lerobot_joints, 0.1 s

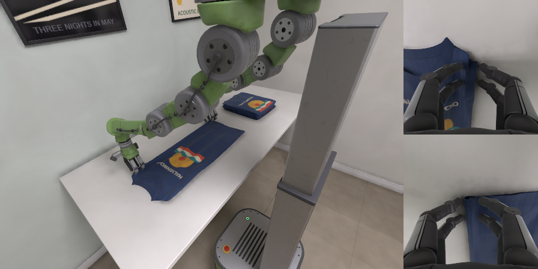R joints 11 31 16 31 148 100 -41, 579 -298 27, -9 0 -100, -100 1 9, 29, tips 19 -22 146, 18 22 147, -18 22 147, -18 -22 147. L joints 12 35 11 32 148 100 -43, 584 304 28, -9 0 -100, 100 -1 -9, 29, tips 19 23 146, 18 -23 147, -18 -23 147, -18 23 147. Torso joints 821. Base. Camera -166 571 694, 57 -59 -57, -75 -65 -8
{"right_j1.pos": 10.9, "right_j2.pos": 31.4, "right_j3.pos": 15.9, "right_j4.pos": 31.2, "right_j5.pos": 148.0, "right_j6.pos": 100.2, "right_j7.pos": -41.1, "right_grip.pos": 23, "right_thumb_x.pos": 18.8, "right_thumb_y.pos": -22.3, "right_thumb_z.pos": 146.4, "right_index_x.pos": 18.4, "right_index_y.pos": 22.4, "right_index_z.pos": 146.7, "right_middle_x.pos": -18.4, "right_middle_y.pos": 22.4, "right_middle_z.pos": 146.6, "right_ring_x.pos": -18.4, "right_ring_y.pos": -22.0, "right_ring_z.pos": 146.7, "left_j1.pos": 11.6, "left_j2.pos": 35.4, "left_j3.pos": 10.7, "left_j4.pos": 32.0, "left_j5.pos": 148.4, "left_j6.pos": 99.8, "left_j7.pos": -42.6, "left_grip.pos": 23, "left_thumb_x.pos": 18.6, "left_thumb_y.pos": 22.8, "left_thumb_z.pos": 146.5, "left_index_x.pos": 18.4, "left_index_y.pos": -22.5, "left_index_z.pos": 146.7, "left_middle_x.pos": -18.4, "left_middle_y.pos": -22.6, "left_middle_z.pos": 146.6, "left_ring_x.pos": -18.4, "left_ring_y.pos": 22.8, "left_ring_z.pos": 146.8, "t1.pos": 820.7, "forward.pos": 0.0, "left.pos": 0.0, "turn_left.pos": 0.0}

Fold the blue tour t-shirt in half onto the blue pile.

{"right_j1.pos": 11.1, "right_j2.pos": 28.1, "right_j3.pos": 18.8, "right_j4.pos": 34.1, "right_j5.pos": 147.9, "right_j6.pos": 101.7, "right_j7.pos": -42.0, "right_grip.pos": 28, "right_thumb_x.pos": 18.8, "right_thumb_y.pos": -27.6, "right_thumb_z.pos": 146.5, "right_index_x.pos": 18.4, "right_index_y.pos": 26.9, "right_index_z.pos": 146.7, "right_middle_x.pos": -18.4, "right_middle_y.pos": 26.9, "right_middle_z.pos": 146.5, "right_ring_x.pos": -18.4, "right_ring_y.pos": -27.6, "right_ring_z.pos": 146.7, "left_j1.pos": 11.6, "left_j2.pos": 31.7, "left_j3.pos": 13.8, "left_j4.pos": 35.4, "left_j5.pos": 147.8, "left_j6.pos": 101.4, "left_j7.pos": -43.4, "left_grip.pos": 29, "left_thumb_x.pos": 18.6, "left_thumb_y.pos": 27.6, "left_thumb_z.pos": 146.5, "left_index_x.pos": 18.4, "left_index_y.pos": -27.3, "left_index_z.pos": 146.8, "left_middle_x.pos": -18.4, "left_middle_y.pos": -27.4, "left_middle_z.pos": 146.7, "left_ring_x.pos": -18.4, "left_ring_y.pos": 27.5, "left_ring_z.pos": 146.9, "t1.pos": 820.7, "forward.pos": 0.1, "left.pos": 0.0, "turn_left.pos": 0.0}
